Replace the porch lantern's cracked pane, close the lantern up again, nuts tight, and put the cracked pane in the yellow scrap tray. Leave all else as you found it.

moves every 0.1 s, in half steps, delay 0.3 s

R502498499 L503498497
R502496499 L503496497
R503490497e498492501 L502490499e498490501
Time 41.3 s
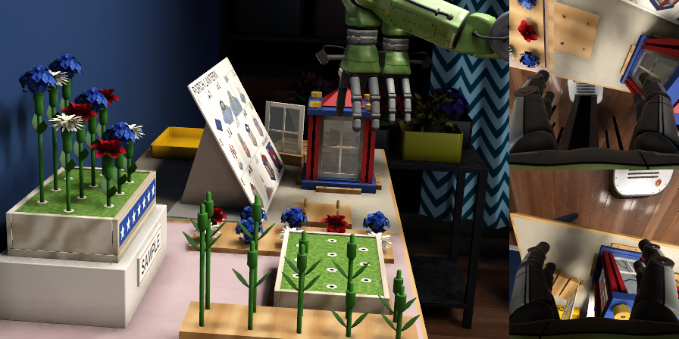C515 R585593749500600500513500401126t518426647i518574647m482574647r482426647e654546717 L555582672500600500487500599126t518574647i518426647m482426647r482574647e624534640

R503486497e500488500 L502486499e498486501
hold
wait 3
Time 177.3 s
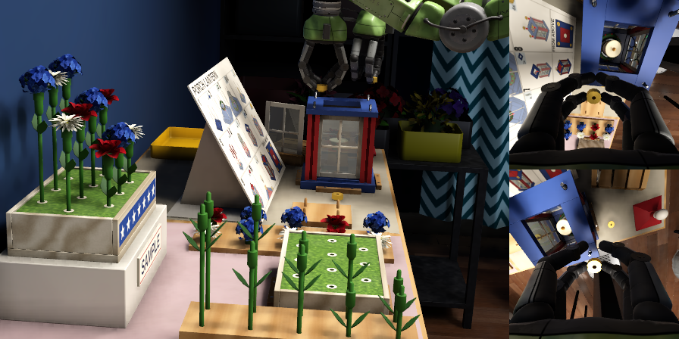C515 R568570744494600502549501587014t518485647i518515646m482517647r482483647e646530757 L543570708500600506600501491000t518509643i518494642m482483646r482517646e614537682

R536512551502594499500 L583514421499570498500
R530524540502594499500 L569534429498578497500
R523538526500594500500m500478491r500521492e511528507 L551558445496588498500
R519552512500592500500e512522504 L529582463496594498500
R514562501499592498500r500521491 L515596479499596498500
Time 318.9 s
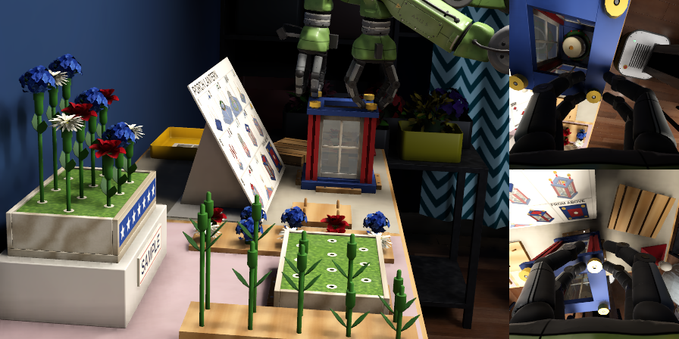C515 R535580741493600502522500598021t519482647i518520646m482519647r482481647e616521752 L567580711500600507599500510021t519518647i518481647m482481647r482520646e634546679

R504498502500526500500t499500500i500498500m500497499r500504499 L506500499500526500500t500497499i500504499m500506498r500496499
R508498509500572500500t500499501i500499501m500497500r500505500 L512500500500572500500t500494497i500508496m500512496r500491496
R512498512500604500500m500496500 L517498497500604500500t500492496i500511495m500516494r500488495
R515498512500614500500m500495499r500506499 L516498492500614500500t500502501i500497501m500503500r500497500
R515498509502616499500m500494498 L515498491500616500500m500504500r500496500
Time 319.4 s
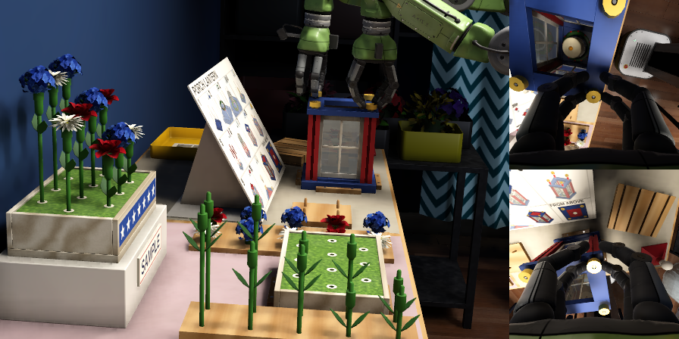C515 R535580741494600503536500593012t518486646i518514646m482518647r482482647e616522752 L567580711501600507600500495012t519514646i518486646m482482647r482518647e634544679

R519500507502616499500r500507498 L513498487498616501500r500495500
R518500503500616500500m500493498 L510500487500616500500
R519500500500614500500m500493498r500508498 L507500484500614500500m500506499r500494499
R518498496500614500500 L504500483500614500500r500493499
R517498494500616500500m500492497r500509497 L501500483500616500500m500507498
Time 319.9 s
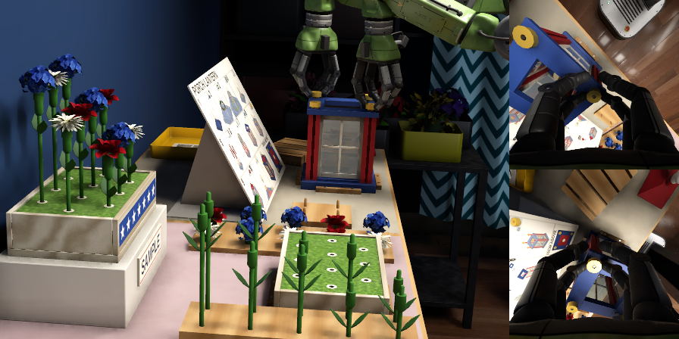C515 R539580744499600507599500514014t519485647i518515646m482518647r482482648e615525752 L571580709506600503544500410013t519514646i518485646m482482647r482518647e637536678

R515500491500616500500 L498500485498616501500m500508498r500492498e502466499
R513500487499616498500r500510497 L493500485498616501500e500474500
R510498487499616498500m500491497r500510497e494504501 L491500489500616500500m500509497e498490501
R507498484500616500500m500490496r500511496e494498499 L489500490500616500500r500491497e497502502
R504498483500614500500e497494499 L487500494498616501500m500510497e497508502
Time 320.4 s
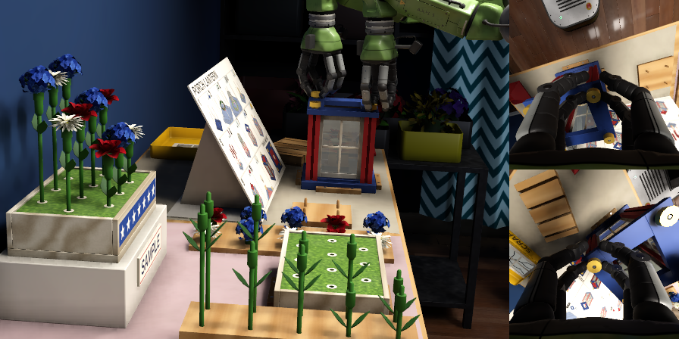C515 R543580743505600504567500426014t519485647i518515646m482518647r482482647e615528752 L571580705506600497451500413013t519515647i518485646m482482648r482517648e638530678

R499498484500614500500r500511496e500496500 L486500497498616501500m500510496e497506502
R498498485500616500500m500489496r500512496e496494500 L487500501500614500500m500511496r500490496e497506502
R494498487500616500500r500512496e498498501 L486500504500614500500e497502502
R491498489498616501500m500488496e500500500 L488500507500616500500m500512496r500489496e498504501
R488498491498616501500r500513495e501500502 L490498511498616501500e498502501
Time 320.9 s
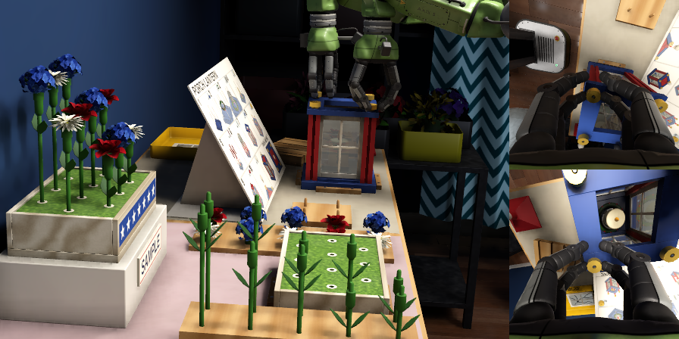C515 R543580738506600497467500406014t519485647i518515646m482518647r482483647e615529752 L567580702500600493400500502013t519515647i518485646m482482648r482517648e638529678

R488498496500616500500m500487496e498498501 L493498511499616503500r500489496e498506501
R487498498500616500500r500514495e497500499 L497500514501616502500m500513495r500488496e499500498
R490498499501590502500t500495500i500506500m500492496r500508496 L497500511500590500500t500506500i500494500m500507496r500494496e497494499
R496498500501544502500t500492500i500508500m500495496r500504496 L500498504500544500500t500508500i500492500m500504496r500497496
Rm500497496r500503496 Lt500507500m500503496r500498496
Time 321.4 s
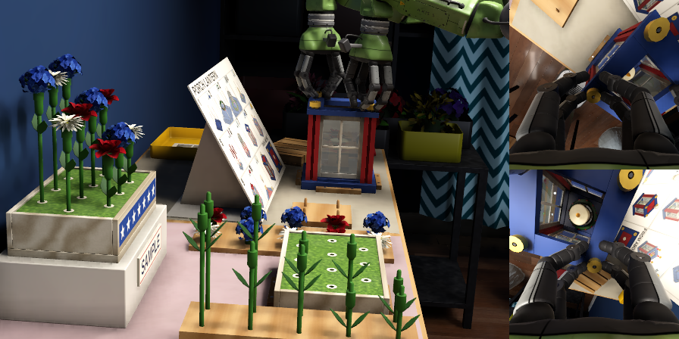C515 R540580736500600493400500495014t519485647i518515646m482518647r482483647e615529752 L563580705493600498464500593013t519515647i518485646m482483647r482517647e638530678

Rm500497497r500502497 Lm500502497r500499497
Rm500498498r500502498 L503496501m500501498r500499498
Rm500499499r500502499 Lm500500499r500499500
Rm500500499r500501499 Lm500499500r500500501
Rm500501500 Lm500499501r500501501
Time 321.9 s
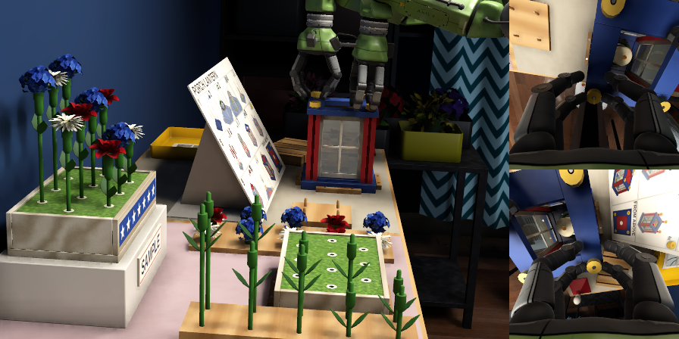C515 R538580736498600494403500525029t519477647i518523647m482518645r482481645e615530752 L563580706493600500494500600029t519523647i518477646m482482644r482519644e638529678

Rt500498499i500503500m500504500r500497500 Lt500503500i500497500m500495501r500505501
Rt500497500m500506501r500495501 Lm500494502r500506501
R503498501500498500500t500501500i500499500m500503502r500497502 L502498499500498500500t500499500i500501500m500498502r500502501
R506490501500490500500t500502500i500498500 L503492498500488500500t500498500i500502500m500500501r500500501
R509484499499474498500 L505486497500472500500
R514488501499436498500 L506488491500436500500
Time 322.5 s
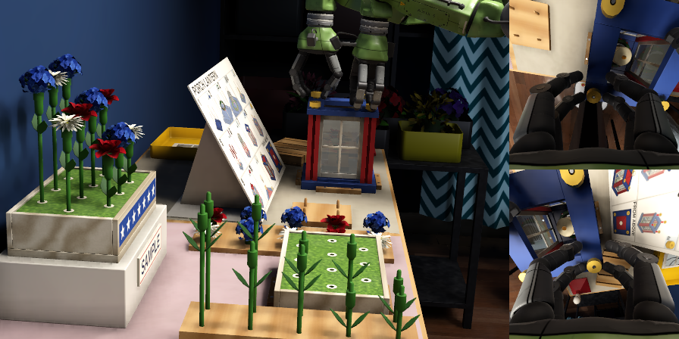C515 R538580736498600494403499525033t519475646i518525647m482522645r482479645e615530752 L563580707493600500494500600033t519525647i518475646m482477645r482523645e638529678

R517494501500402500500 L509494488500402500500
R519498505500386500500 L510498487500386500500
R516498507500382500500 L514498489500382500500
R513498510500382500500 L515500491500382500500
R513498513500382500500 L517500494500384500500
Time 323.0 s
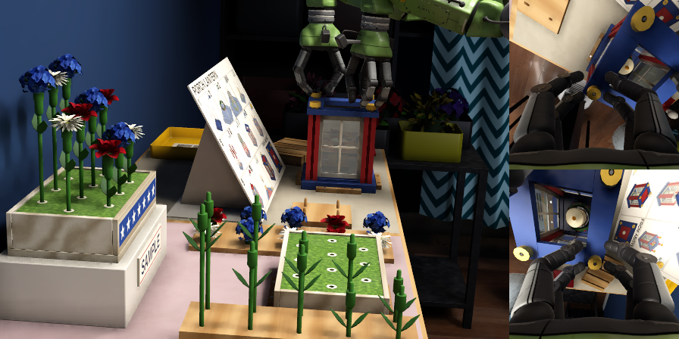C515 R540578736501600493402500481030t519477646i518523647m482523646r482477646e615527752 L564578705494600497450500587030t519523647i518477646m482477646r482523646e638530678

R511498514500382500500 L518500498500384500500
R508498516500382500500e497488499 L520498502500382500500e492504502
R503498517500382500500e494482499 L518498506500382500500
R499500517502382499500e494484499 L517500508502384499500
R495498515501382502500 L515500512502384499500
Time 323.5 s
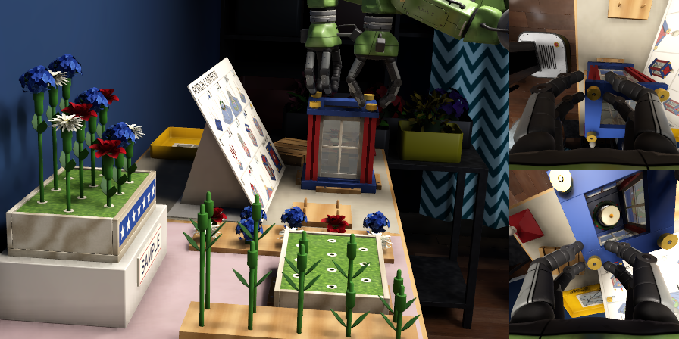C515 R544578739507600498483499401030t519477646i518523647m482523646r482477646e616521753 L568578703500600493401499484030t519523647i518477646m482477646r482523646e637535678

R493500511500384500500 L513500513499382498500
R489496509500382500500 L507496515500382500500
R489498509500382500500 L505500516500384500500
R489496505501382502500e497522499 L501498516502384499500e501478497
R487498501501382502500 L498498515502382499500
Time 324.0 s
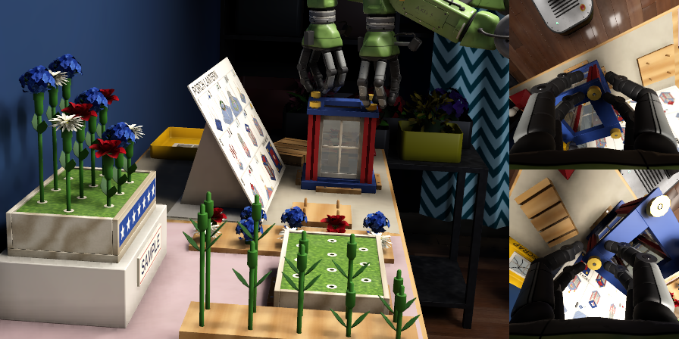C515 R542578743505600505573500432030t519477646i518523647m482523646r482477646e616518753 L571578705506600497459500409030t519523647i518477646m482477646r482523646e636538679

R488500496500384500500 L495498515501380502500
R489500493500384500500 L493500511500382500500
R489498490500382500500 L489498509500382500500
R491500489500386500500 L487500506500386500500
R495506489498404501500 L489506505501404502500
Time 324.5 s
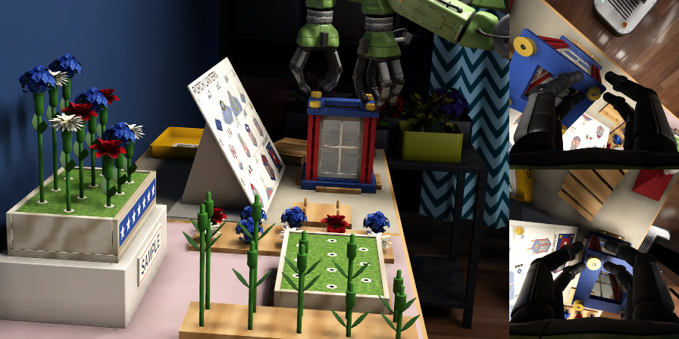C515 R538578744498600506590499544030t519477646i518523647m482523646r482477646e616518752 L570578710505600505571500429030t519523647i518477646m482477646r482523646e635541679

R499510491498428501500t500502500i500497500m500498500r500502500 L493512500501428502500t500497500i500502500m500502500r500498500
R502508496500460500500t500505500i500495500m500495500r500504500 L498508501500460500500t500495500i500504500m500504500r500495500
R503502498500486500500r500504500 L502502499500486500500t500495500i500504500m500504500
Rt500505500i500495500m500495500r500504500 Lt500495500i500504500m500504500r500495500
Rt500504500i500496500m500496500r500504500 Li500504500m500504500r500496500
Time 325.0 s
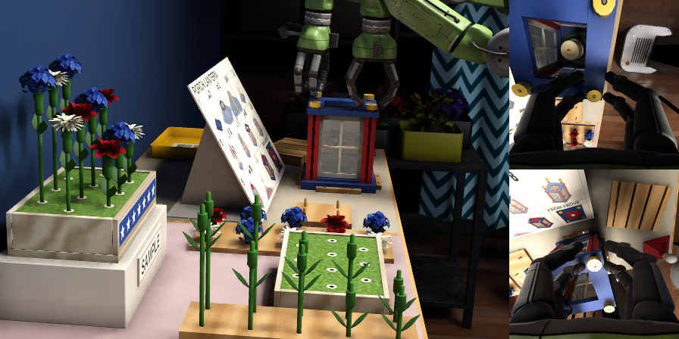C515 R535580741494600502528500596029t519477646i518522647m482523646r482478646e616516752 L567580711500600507600500504029t519522647i518477646m482477646r482523646e633547680

R503498501t500501499i500498499m500497499r500502499 Lt500499500i500501500m500501500r500499500
R503498501500508500500t500503498i500493497m500492497r500507497 L503498501500508500500t500497498i500505498m500506498r500494498
R504498507500544500500t500507497i500488495m500486495r500513495e497538499 L509498499500544500500t500493497i500510496m500512496r500488495
R507498512501582502500t500509497i500487495m500484494r500516494 L515498498500584500500t500490496i500514494m500516494r500483493
R512498512501602502500 L516498495500602500500t500493497
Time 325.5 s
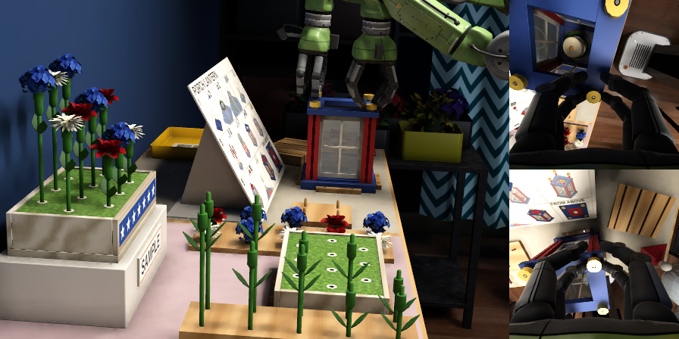C515 R535580741494600502522500597015t519484646i518516646m482518647r482481647e616516752 L567580711500600507600500510017t519516647i518483646m482481647r482518647e633548680

R513498510500606500500t500503499i500496498m500485494 L515498493500604500500i500506498m500515494
R514498508500606500500t500499500i500502501m500489496r500511496 L514498492498606501500i500502499
R516498507500606500500t500493502i500509503m500497499r500503499 L513498490498606501500t500505502i500494503m500506498r500494498
R517498504500606500500 L509498488500606500500t500506503i500491504m500503499r500496499
R517498501500606500500t500499500i500501500m500491496r500509497 L508498486500606500500t500504502i500494503m500505498r500494498
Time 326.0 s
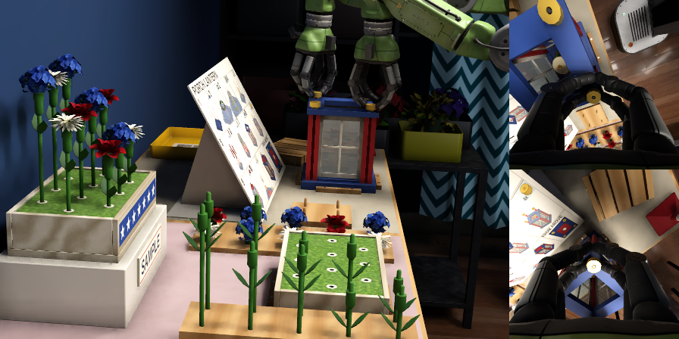C515 R537580744496600506586500551000t519491643i518505642m482516646r482482646e616524752 L570580710505600505576500435000t518508643i518494642m482483646r482517646e635542679

R518498498500606500500t500507498i500491497m500485494r500516495 L505498485500606500500t500497498i500504498m500512495r500487495
R516498495500606500500i500490496m500484494r500516494 L501498486500606500500t500493497i500510496m500516494r500484494
R515498493500606500500m500485494 L499498487500606500500r500484494
R514498492500598500500t500501499i500497499 L497496488498598501500t500497499i500504498m500515495
R509498495500560500500t500498500i500502501m500490496r500510496 L499496494498562501500t500502500i500498500m500510496r500490496
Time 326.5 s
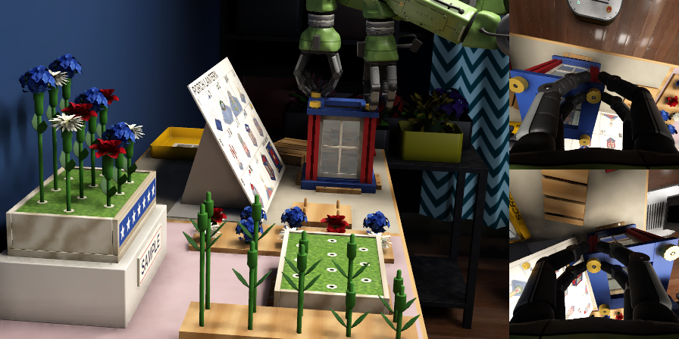C515 R541580744503600506590500456000t519490644i518506642m482517646r482482646e615527752 L572580706507600499487500401004t518510644i518490644m482482646r482517646e637535678

R506498499499522498500t500491502i500511503m500499499r500501499e496502500 Lt500510502i500489503m500501499r500499499e502470499
Rt500487503i500517504m500505500r500495500 L503498501t500514503i500484504m500495500r500505500
Rt500489503i500516504m500506501r500495501 Lt500512503i500485504m500494501r500506500
Rm500506501r500495501 Lt500507502i500491502
Rm500503501r500497501
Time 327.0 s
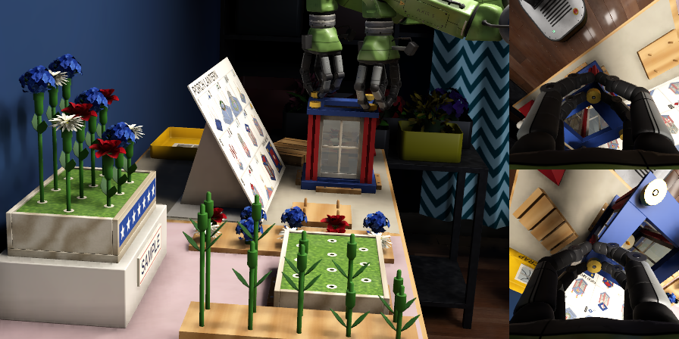C515 R543580742507600504551500414008t519486644i518510643m482518646r482482646e615529752 L571580704506600495435500424008t518513644i518489644m482482646r482518646e638529678

Rt500503500i500497500m500497500r500503500 Lt500498500i500502500m500503500r500498500
R503498501501500502500t500505500i500495500m500494500r500505500 Lt500495500i500504500m500505500r500496500
Rt500505500i500495500r500505500 Lt500495500i500504500m500505500
Rt500504500i500495500m500495500r500505500 L503498498t500495500i500504500m500505500r500496500
Rt500502499i500497499m500497499r500503499 Li500504500m500504500r500496500
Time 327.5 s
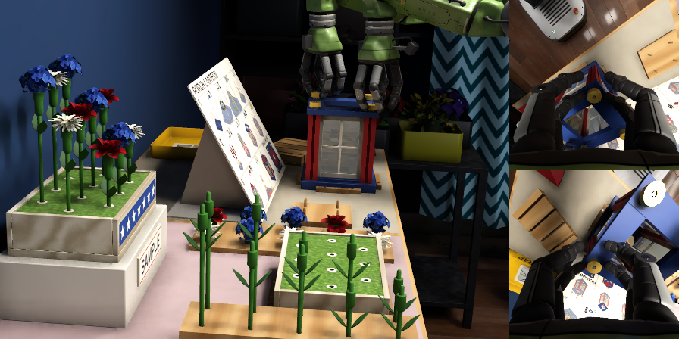C515 R543580742507600503552500414025t519479647i518521647m482522647r482478647e615529752 L571580704505600495436500424027t519521647i518478646m482478647r482522646e638529678

Rt500504498i500493497m500491497r500508497 Lm500501500r500496500
Rt500508496i500488495m500486494r500514494 Lm500504499r500498500
Rt500509496i500487494m500483493r500516493 Lt500496499i500506498m500509497r500493498
Rt500506498i500491497 L502500499500508500500t500491496i500511495m500515494r500487495
Ri500496499 L498500497500548500500t500490496i500514494m500518493r500484494e496504500
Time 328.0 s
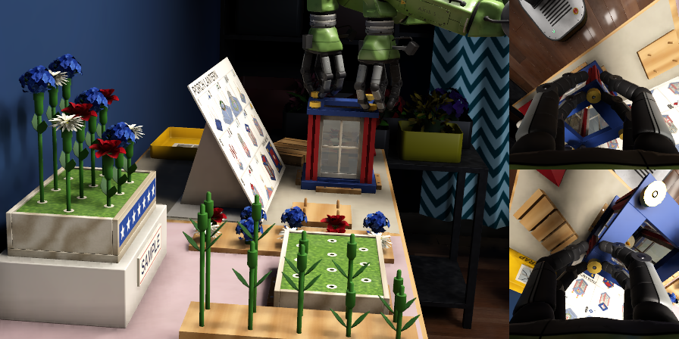C515 R543580742506600504552500414011t519486645i518513645m482518647r482482646e615530752 L571580704505600495436500423015t519515646i518484646m482481647r482518647e638529678

Rt500499501i500501501m500488496r500511496 L493498493500592500500t500504501i500496502m500503500r500497500e496506500
Rt500494502i500509503m500496499r500503499 L489498493500612500500t500507503m500503500e496502500
R503498498500508500500t500494502 L488498496500608500500r500496500e496502500
R505498492500548500500t500499500i500502500m500490496r500509497e496494500 L493500497500568500500m500505499r500494499e496506500
R506498487500590500500t500506497i500491496m500484493r500516494e497496499 L499498498500526500500m500506499r500494499
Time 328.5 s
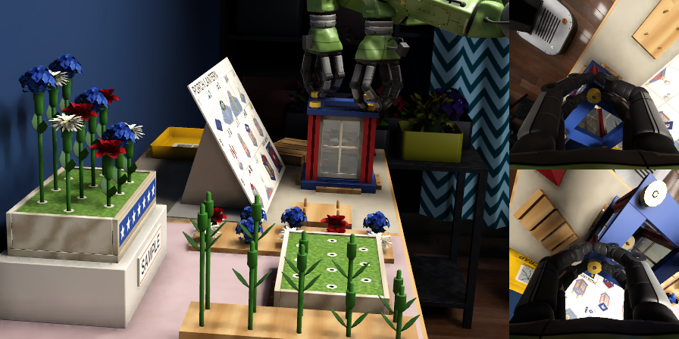C515 R543580742506600504552500414000t519491644i518506642m482517646r482483646e615530752 L569580703503600494409500460004t519511645i518491644m482482647r482519647e638530678

R505498485501612502500t500507497 Lr500493498
R502496485501608502500m500485494 Lt500504500i500497500m500503498r500496498
R501496490498568501500t500498501i500502501m500489496r500511496 Lt500508500i500492500m500497498r500501498
R501496497498526501500t500491503i500511504m500498499r500502499 Lm500496498r500502498
Rt500486504i500517505m500505501r500496501 Lt500505500m500495498r500502498
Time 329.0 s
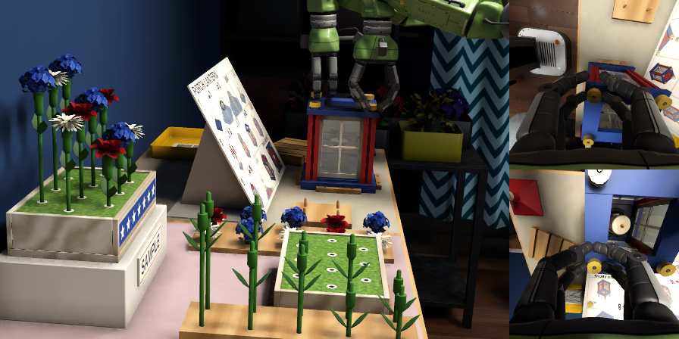C515 R544580739507600500488501401000t519492643i518505641m482517646r482482646e615531752 L567580702500600493400500500013t519515646i518485646m482482648r482518648e638530678

Ri500515504m500506501r500495501 Lm500496500r500502499
Rm500505500r500495500 Lr500502500
R504500502m500503500r500497500 Lm500499501r500502501
Rm500501500r500499500
hold
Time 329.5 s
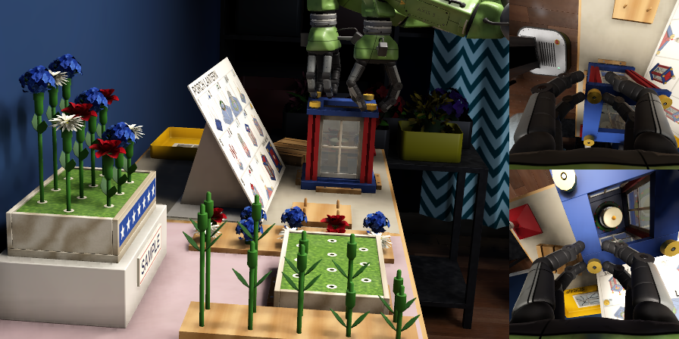C515 R544580738506600498468500405026t519478647i518520646m482522647r482479647e615532752 L567580702500600493400500500029t519523646i518478646m482478646r482521645e638530678

Rt500503500i500497500m500497500r500503500 Lt500498500i500502500m500502500r500498500
R502500499t500506500i500495500m500495500r500505500 L503500501t500496500i500505500m500504500r500496500
R500500500i500495500m500495500r500505500 L501500502t500496500m500504500
Rt500505500i500495500m500495500r500505500 Lt500496500i500505500m500504500r500496500
Rt500501499i500498499m500498499r500502499 Lt500496500i500504500m500504500r500496500
Rt500504498i500494497m500492497r500507497 Lt500496500m500504500r500496500
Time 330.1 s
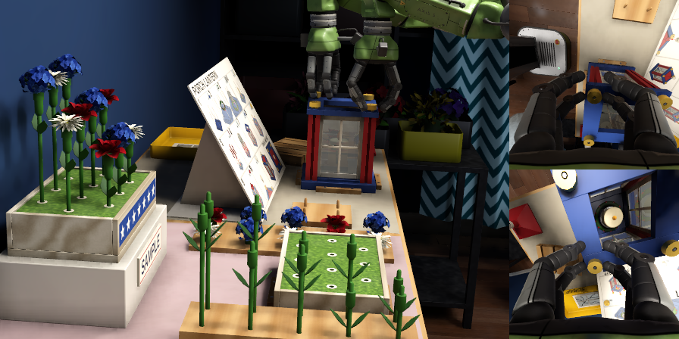C515 R544580738506600498468500405022t519482647i518519647m482521647r482480647e615532752 L567580702500600493400500500024t519520646i518480646m482479646r482520646e638530678

Rt500508497i500489495m500486495r500513495 Lt500498500i500504499m500504499r500496499
Rt500510496i500486494m500483493r500516493 Lt500496497i500509496m500510496r500490496
Rt500507497i500490496r500516494 L500500500500508500500t500492496i500514494m500515494r500484494
Rm500484494 L496500500500548500500m500515494r500484494
Rt500499500i500501501m500488496r500511496 L490498504501592502500m500515494r500485494e498498501
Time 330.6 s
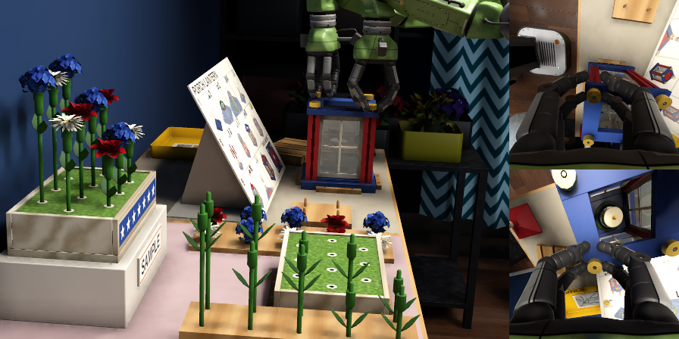C515 R543580738506600498468500405004t519489644i518510643m482519646r482482646e615532752 L567580703500600493400500500013t519515646i518486646m482482647r482518647e638530678

Rt500494502i500509504m500496499r500503499 L488498507501612502500i500502499e498502501
R502498499500508500500e497496499 L489498509498608501500t500505502i500493503m500506498r500495498e497506502
R500498496500548500500t500499500i500501500m500490496r500509497 L494498506498568501500t500507502i500491503m500503499r500497499
R495498491500592500500t500506498i500491496m500484494r500516494 L499498503500526500500t500504501i500494502m500506498r500494498
R491498489500612500500i500490496m500484494 Lt500497499i500504498m500513495r500487495
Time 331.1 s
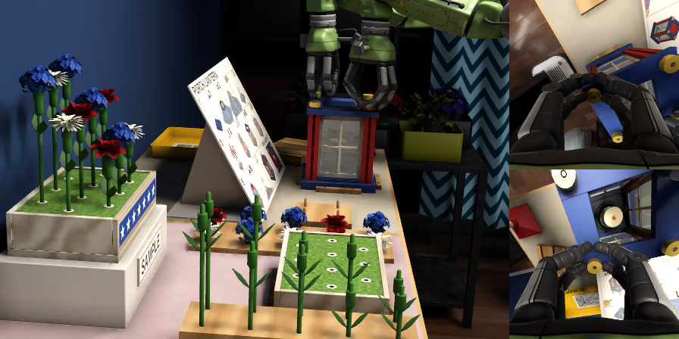C515 R543580738506600498468500405004t519489644i518509644m482519646r482482646e615532752 L564580704496600495421500561000t518509643i518496642m482483646r482517646e638530678

R489498490500608500500 Lt500493498i500509496m500516494r500484494
R494498494500568500500t500498500i500501500m500489496r500509497 Lt500498499i500503498m500511496r500489496
R504498495498526501500t500491502i500511503m500499499r500500499 Lt500507502i500491503m500502499r500499499
Rt500486503i500517505m500506501r500494501 Lt500513503i500483505m500497500r500505500
R506498494t500488503i500515504m500506501r500493501 Li500484505m500496501r500506501
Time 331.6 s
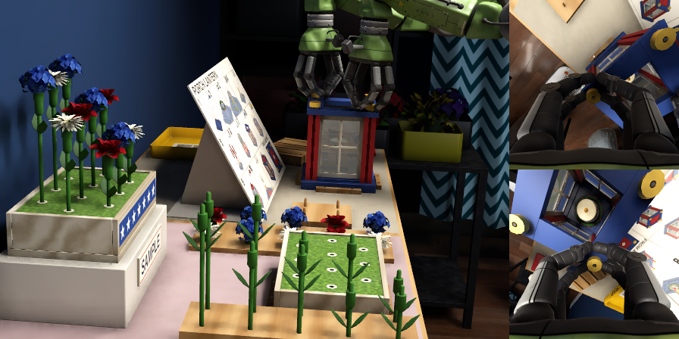C515 R540581737503600494409501459000t519492643i518505642m482517646r482484645e613535752 L564580704495600495435500576000t518510643i518495642m482481646r482517646e638530678

Rm500505501r500493502 Li500490502r500506501
Rr500497501 Lr500503501
Rm500501500 Lr500501500
Ri500501500r500501500 L503500501
Rm500499500
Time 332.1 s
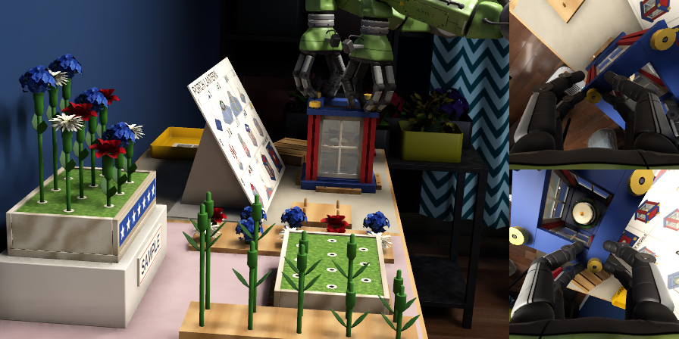C515 R541580736503600494407500463028t519478647i518522646m482523647r482477647e614535752 L564580704495600496435500576028t518522646i518478647m482477647r482523647e638530678

hold
R504494500500494500500 L503494498501494502500
R506486501500484500500r500500499 L505486497500484500500
R508484505500462500500 L508486498500462500500
R510492505500434500500 L510492496500434500500
R512498509500416500500 L513498494500416500500
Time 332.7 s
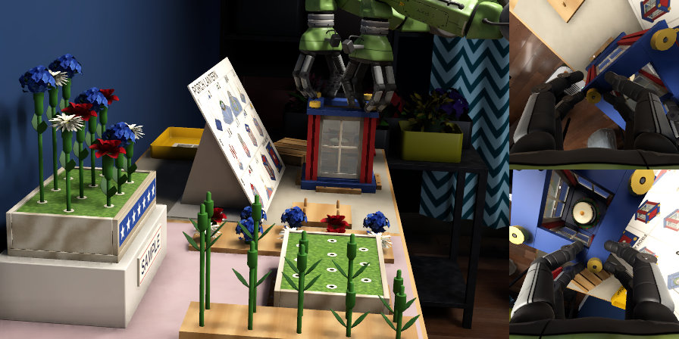C515 R541580736503600493408500462029t519477647i518523646m482523647r482477647e614535752 L564580704495600496434500575030t518523646i518477647m482477647r482523647e638530678

R511498510500410500500r500500501 L513498494500410500500
R509496511500410500500 L515500498500410500500
R507498512502410499500 L516498499500410500500
R506498513502410499500 L515500502500410500500
R503498512500410500500 L514500503500410500500e492504502
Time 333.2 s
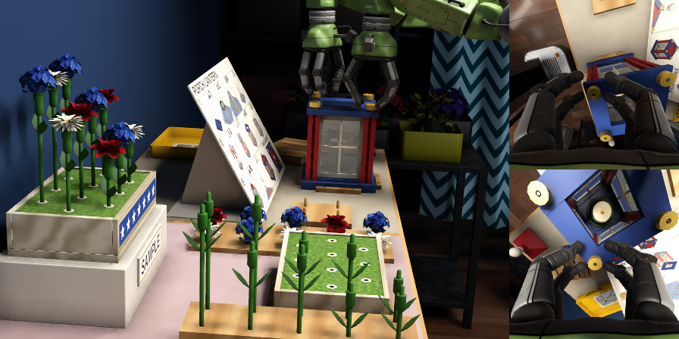C515 R543578738506600496446500416029t519477647i518523646m482523647r482477646e614532752 L566578703498600494403500524030t518523646i518477647m482477647r482523647e637532678

R503504512500414500500e500488500 L512502504500416500500e494500501
R500510512500424500500e503496501 L511510507500426500500
R500512507500446500500t500505500i500495500m500495500r500506500e498502501 L510514505499446498500t500496500i500505500m500506499r500495500e497504499
R499504503501474502500 L506504501500474500500
Rt500505500m500495500r500506500 Lt500496500i500505500m500506500r500495500
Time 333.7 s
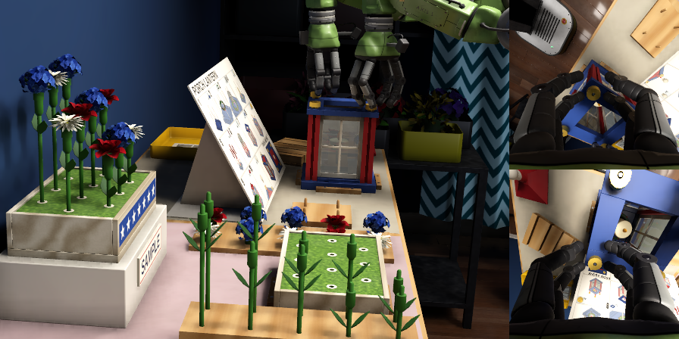C515 R543579742507600503533500406029t519477647i518523646m482523647r482477647e615528752 L570579704504600494421500439030t518523646i518477647m482477647r482523647e637535678

Rt500504500i500495500m500500499r500504500 Lt500496500i500505500m500505500r500495500
Rt500502499i500496499m500494498r500506498 Lt500499500i500502499m500503499r500497499
Rt500505498i500492497m500488496r500511496 Lt500496498i500507497m500508497r500492497
Rt500509496i500487494m500482494r500517493 Lt500493497i500512495m500514494r500486494
Ri500488495r500517493 Lt500491496i500513494m500516493r500483493
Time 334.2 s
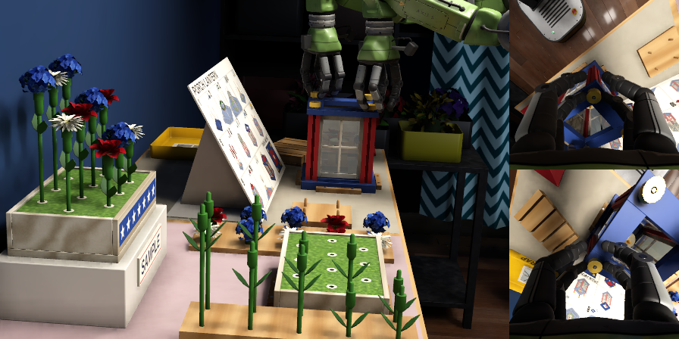C515 R543580742506600504549501413018t519483647i518518646m482520647r482482647e615529752 L570580704505600495433500426019t519518646i518482647m482481647r482519647e637535678

Ri500493497m500483494 L499498498500526500500t500494498i500509497r500484494
L494498494500572500500i500504499
Rt500499500i500502501m500487495r500513495 L490498492500606500500t500499500
Rt500493503i500510504m500495499r500504499 L489498493500616500500
Rm500496499 L491498496500590500500t500501500i500499500m500513495r500487495
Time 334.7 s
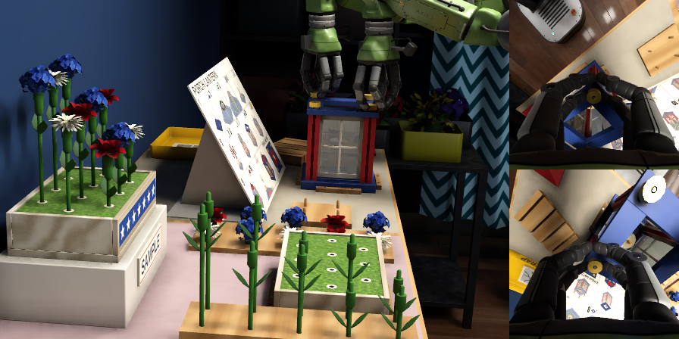C515 R543580742506600504549501413000t519492643i518505641m482519646r482483647e615529752 L570580704504600494423500436000t518509643i518495641m482482646r482518646e637534678

Rt500492502i500511503m500499499r500500499 L496498498500544500500t500506501i500493502m500506498r500494497
Rt500492501i500510502m500502500r500496499 L500498500t500511503i500485505m500497501r500502500
R503498501t500492501i500508502m500502500r500494500 Lt500512503i500483504m500494501r500505500
Ri500506501m500502500 Lm500494501r500505501
Rt500498500
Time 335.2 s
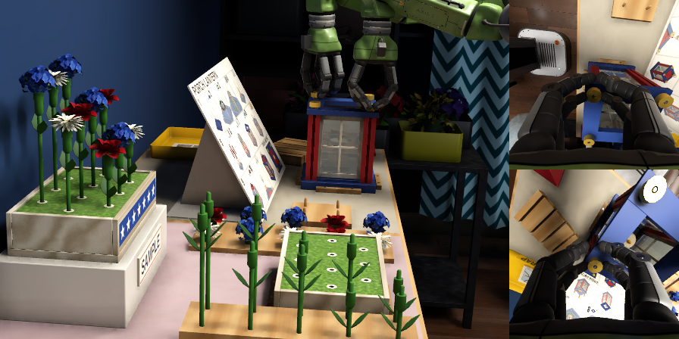C515 R543580742506600504549501413016t519483646i518516645m482521647r482482647e615529752 L567580703500600493400500503005t518513644i518492643m482483646r482518646e638531678

Rr500499500 Lm500498500
hold
hold
R503480501t500495500i500505500m500505500r500495500 L504480500
R506462506500502500500 L505464492m500501500
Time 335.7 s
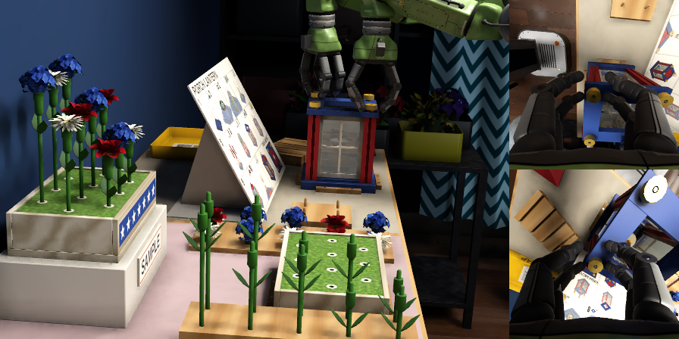C515 R543580742506600504549501413030t519477646i518523647m482523647r482477647e615529752 L567580703500600493400500503030t518523646i518477646m482477647r482523647e638531678

R518462529498510501500e497490502 L507464463501502502500e505494485
R533476557499520503500 L512476432503504501500
R542488580499528503500 L515488411504504500500e518518465
R546494589499530503500 L517494402504502500500e518524465
R548498593499532503500 L517498398503502498500e518518468
